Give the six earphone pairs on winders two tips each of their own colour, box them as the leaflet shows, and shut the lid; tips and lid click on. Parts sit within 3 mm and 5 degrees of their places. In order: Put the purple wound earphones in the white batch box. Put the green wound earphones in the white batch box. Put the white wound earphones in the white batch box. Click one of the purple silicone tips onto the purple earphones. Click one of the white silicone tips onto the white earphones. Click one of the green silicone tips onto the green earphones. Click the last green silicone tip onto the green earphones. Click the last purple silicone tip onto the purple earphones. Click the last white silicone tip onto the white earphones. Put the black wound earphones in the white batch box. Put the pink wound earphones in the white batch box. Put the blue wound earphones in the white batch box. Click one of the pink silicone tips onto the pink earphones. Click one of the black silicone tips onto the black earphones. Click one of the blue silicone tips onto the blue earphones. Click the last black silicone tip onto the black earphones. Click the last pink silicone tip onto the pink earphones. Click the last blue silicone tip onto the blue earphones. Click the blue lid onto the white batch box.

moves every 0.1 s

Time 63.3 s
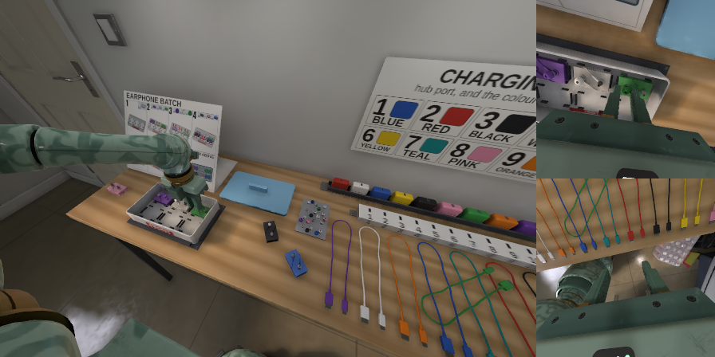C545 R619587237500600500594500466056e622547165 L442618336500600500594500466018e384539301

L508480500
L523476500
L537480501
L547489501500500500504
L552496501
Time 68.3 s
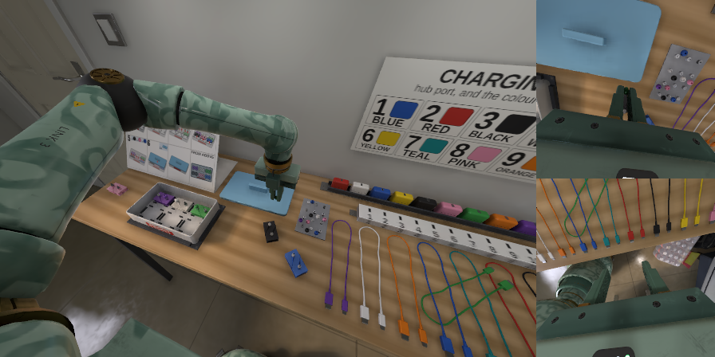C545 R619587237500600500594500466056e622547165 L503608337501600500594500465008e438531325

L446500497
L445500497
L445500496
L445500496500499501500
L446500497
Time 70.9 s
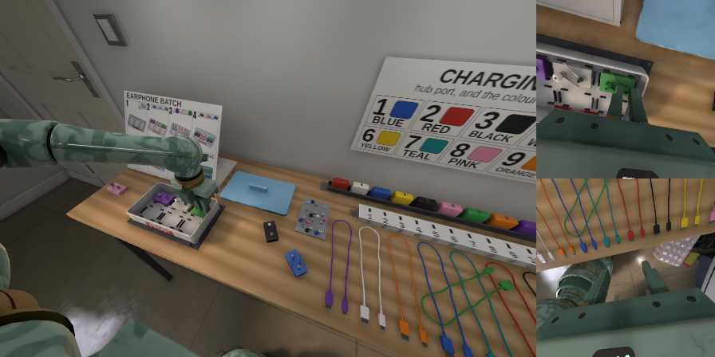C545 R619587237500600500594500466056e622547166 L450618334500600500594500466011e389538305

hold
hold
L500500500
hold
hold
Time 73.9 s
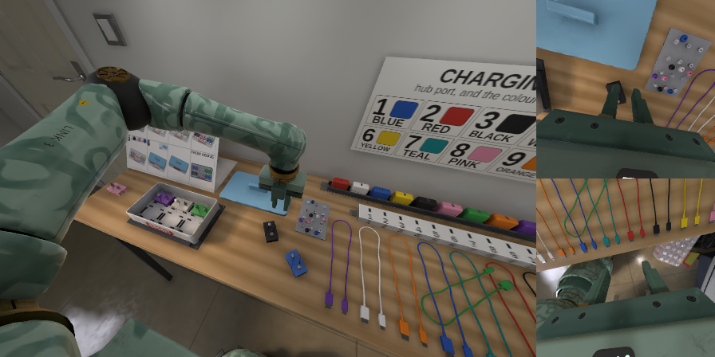C545 R619587237500600500594500466056e622547165 L511608329499600499595500469022e441530325

L546514497
L537521497501499499500
L522523498
L508519500
L501510501
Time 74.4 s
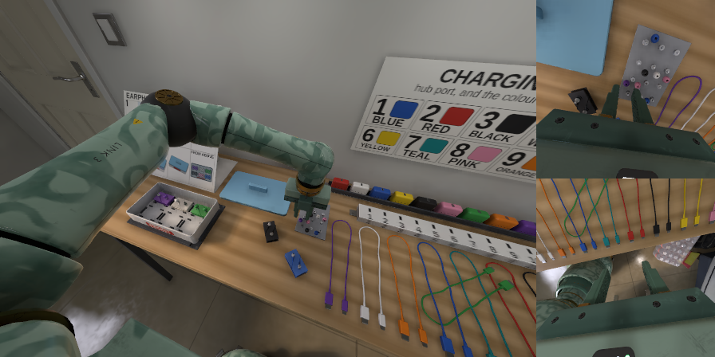C545 R619587237500600500594500466056e622547165 L525618328500600500595500470022e458538324

hold
hold
L500506501500502500493
L499511501500503500500e503505500
L499512500
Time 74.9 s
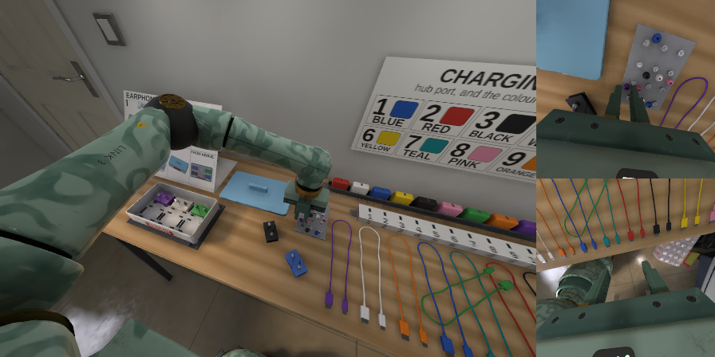C545 R619587236500600500594500466056e622547165 L525622328500600500595500468015e458540324

L500509500
L500507500
L500505500
hold
hold
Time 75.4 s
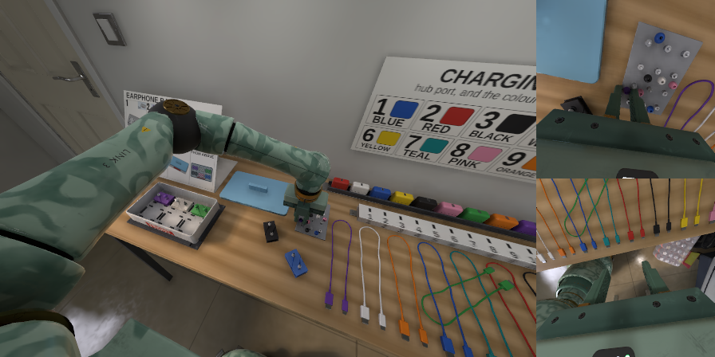C545 R619587236500600500594500466056e622547165 L525625328500600500595500468015e459542324

hold
hold
L499499499500500500492
hold
L500500500
L500500500500500500496
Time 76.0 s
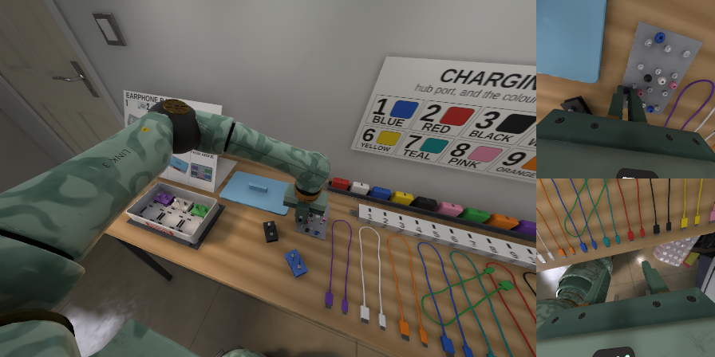C545 R619587236500600500594500466056e622547165 L525625328500600500595500468009e459542324

L500498500
L500491500
L498481500
L491470501
L482464503
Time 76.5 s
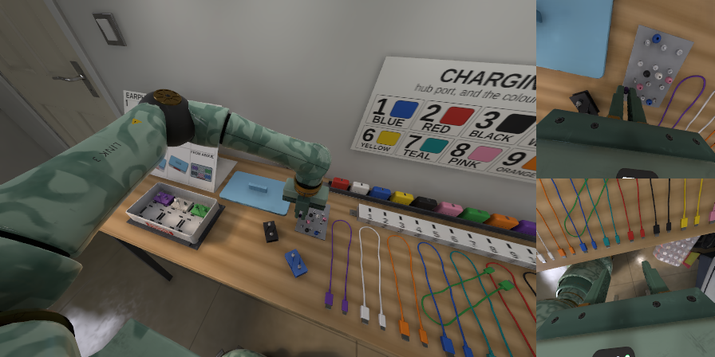C545 R619587236500600500594500466056e622547165 L523617329500600500595500468008e456537324

L469470505
L457481507
L451491508500499501500
L449497509
L449499509
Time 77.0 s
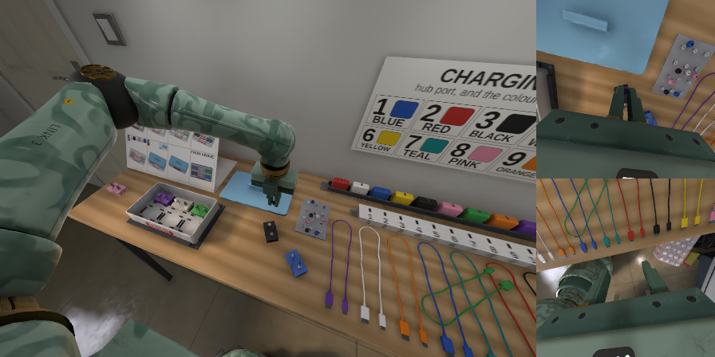C545 R619587236500600500594500466056e622547165 L501607333500600501595500469008e433530324

L448500509
L448501509
L449500509
L448500509500499501500
L448500509
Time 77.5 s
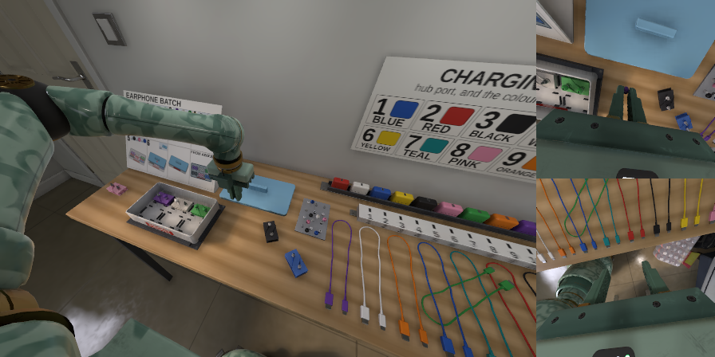C545 R619587236500600500594500466056e622547165 L473607338500600501595500469008e407532317

L449500508
L449500508
L449500509500499500500
L448500509
L448499509
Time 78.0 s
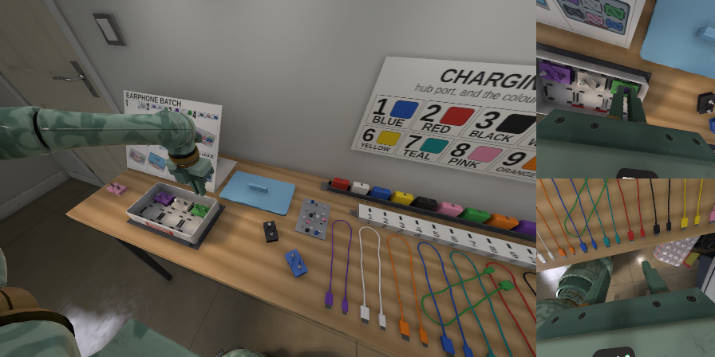C545 R619587236500600500594500466056e622547165 L445608342501600500595499470008e386536303

L449499509
L450500509499499501500
L450500508
L450500508
L454501508
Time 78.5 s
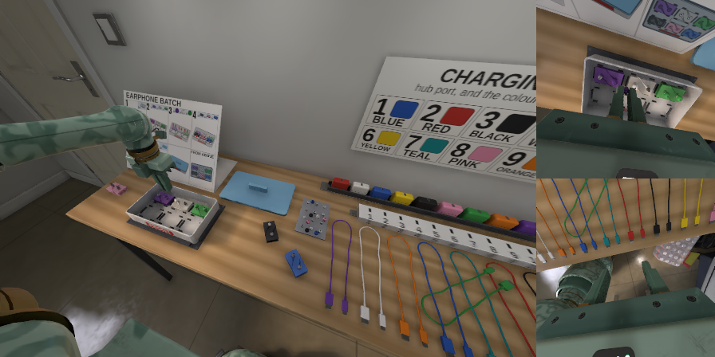C545 R619587236500600500594500466056e622547165 L417608347501600500596499471008e375540290

L465502506
L477502504
L489501502
L497501500
L500500500501499501500
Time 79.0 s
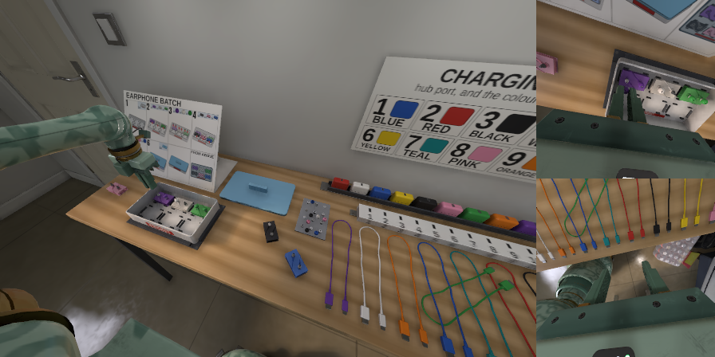C545 R619587236500600500594500466056e622547165 L405609349501600500596499471008e373541286

hold
hold
hold
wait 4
L501510499
L501518499
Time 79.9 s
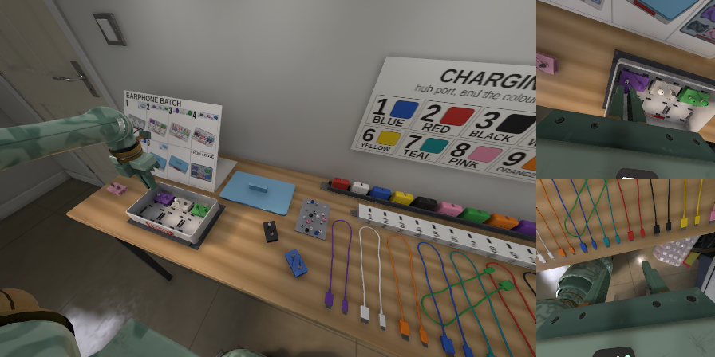C545 R619587236500600500594500466056e622547165 L406610349500600500596500471008e374542286

L501516500
L501511500
L501507500
L500506500500500500504
L500505500
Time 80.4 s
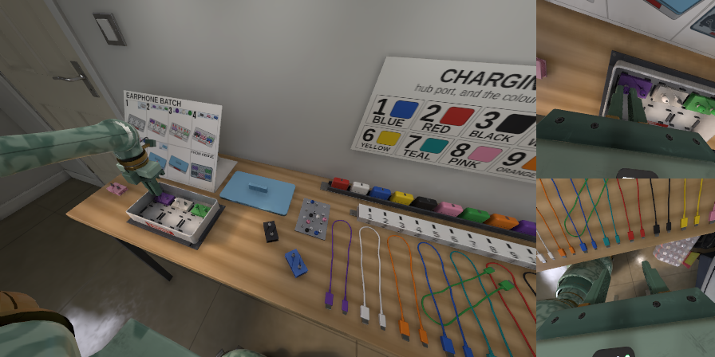C545 R619587236500600500594500466056e622547165 L406617349500600500596500471010e374542288

L500504500e501497503
L500504500500500500490
L500504500
L500505500
L500505500
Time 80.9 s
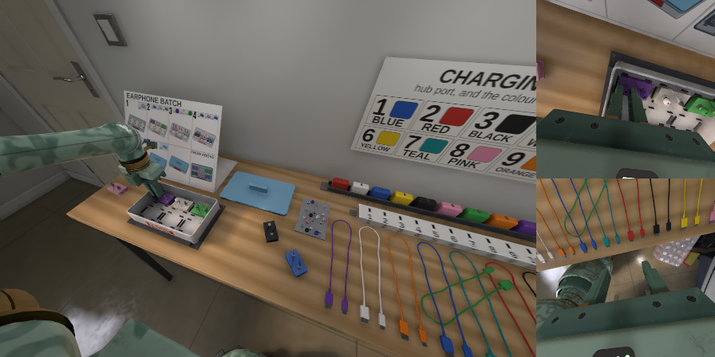C545 R619587237500600500594500466056e622547166 L406618350500600500596501471011e375542289

hold
hold
L500501501
hold
hold
hold
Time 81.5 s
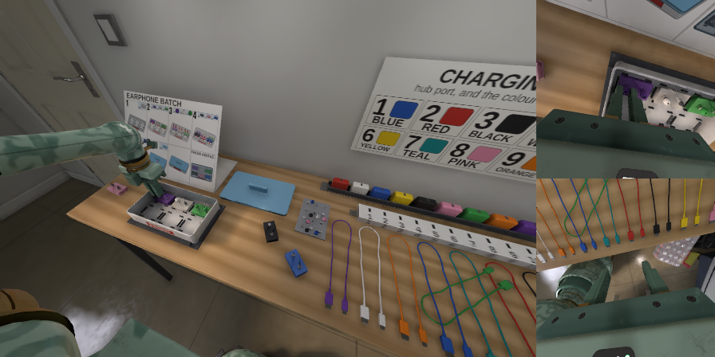C545 R619587237500600500594500466056e622547166 L406618350500600500596500471011e375542289

L500500500
hold
hold
hold
L500500500
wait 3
L500500500500500500510
L500500500500500500507
L500499500
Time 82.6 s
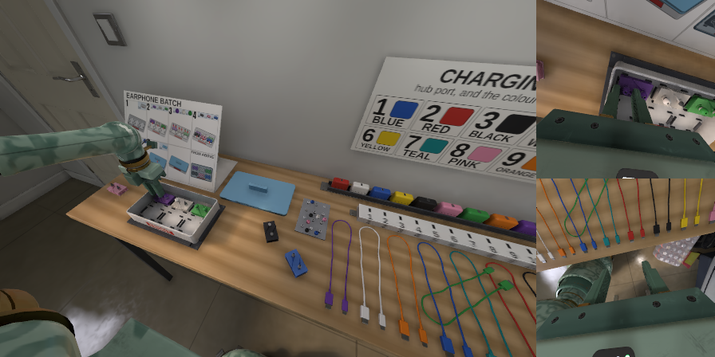C545 R619587237500600500594500466056e622547165 L406618350500600500596500471018e375542289

L500493499
L502487499
L512480498
L526475496
L539482495500501500500
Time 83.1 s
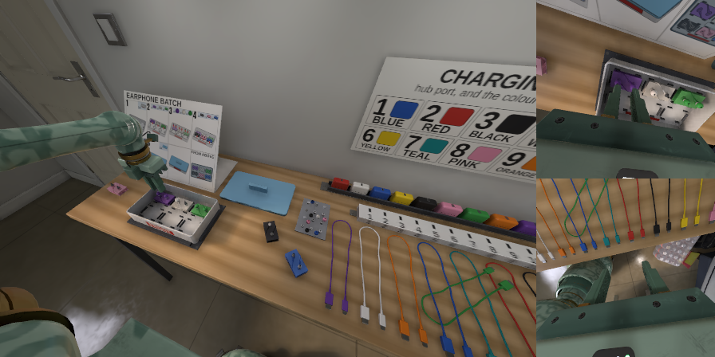C545 R619587237500600500594500466056e622547165 L412610349500600500596500471018e375541289

L548492494500501500504
L552498493
L552499493499501499500
L552500492e523490526
L553500492500501499500e527490527
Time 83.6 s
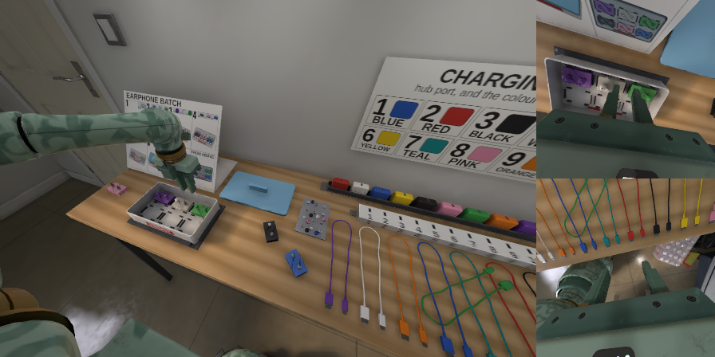C545 R619587237500600500594500466056e622547165 L440608345500600500595500470022e385536302

L553499493e532491528
L553499493
L552500493
L551500493500501499500
L551499493
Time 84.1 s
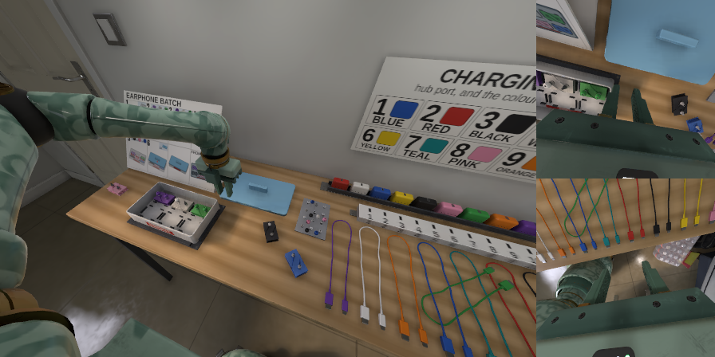C545 R619587236500600500594500466056e622547165 L469608341500600500595500469022e405532316

L552499493
L552500493500501499500
L553500492
L552500493
L552499493501501500500
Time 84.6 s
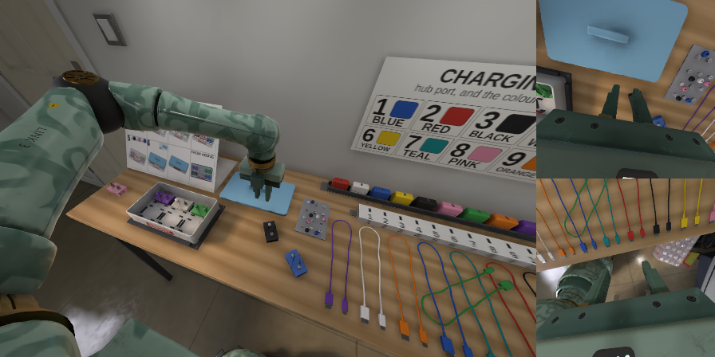C545 R619587237500600500594500466056e622547165 L498608338500600500595500468022e431531325

L552499493
L553499493500501499500
L552501493
L551503494
L547511494501501499500
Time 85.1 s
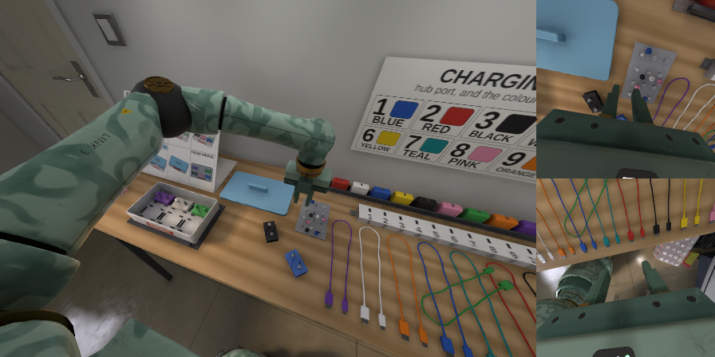C545 R619587237500600500594500466056e622547165 L527609334499600499594500467022e459534323

L541519495
L526522497
L511521499e513512495
L502513501
hold
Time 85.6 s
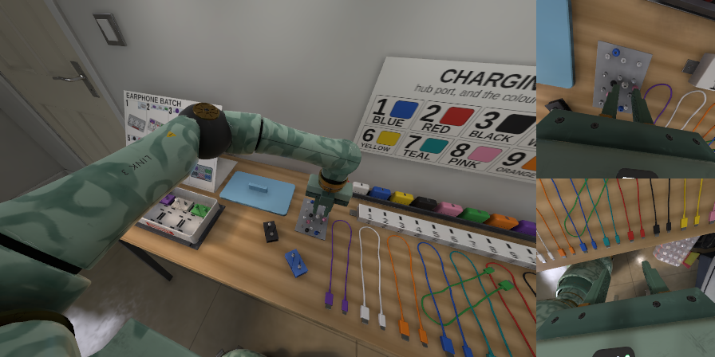C545 R619587237500600500594500466056e622547165 L540619332500600500594500466022e473542319

hold
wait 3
L499499500
hold
hold
hold
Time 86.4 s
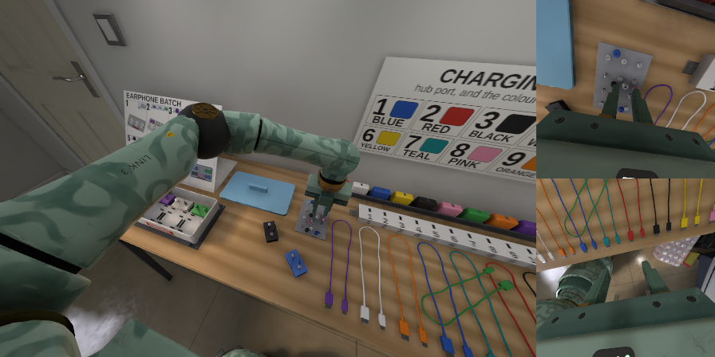C545 R619587237500600500594500466056e622547165 L540619332500600500594500466022e472541320

L502500494500501500506
L505501489
L507501486
L506501487
L503505492
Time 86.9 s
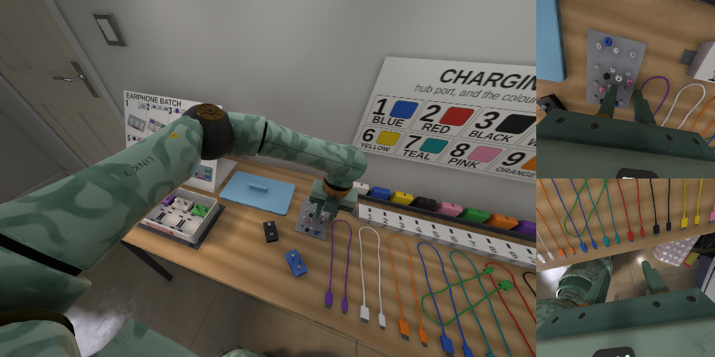C545 R619587237500600500594500466056e622547165 L542619327500600500594500465028e474541319

L501509497
L500510499
L499508500
L499506500
L500504500
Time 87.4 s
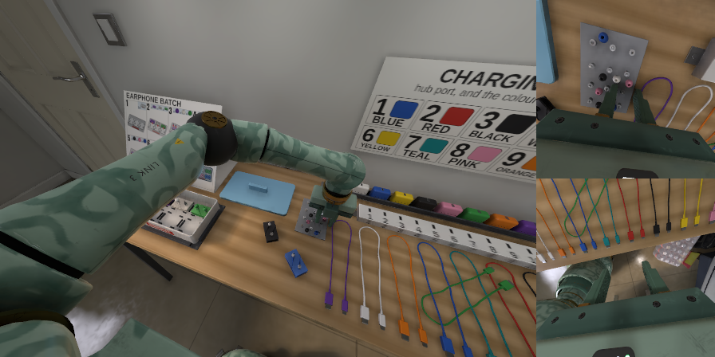C545 R619587237500600500594500466056e622547165 L542624326500600500594500465028e475544318

L500501501
L501500503
L501500503
L501499503
L501499503
